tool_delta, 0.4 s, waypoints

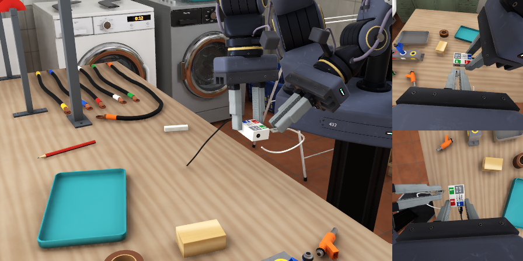R 96 317 734, 5 96 -26, -90 -7 -44, 35. L 153 315 725, -71 61 -34, -43 0 90, 9. Camera 456, 0 41 91, 100 0 0

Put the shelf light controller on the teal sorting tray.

R500500500500500500466 L505498506500500500492
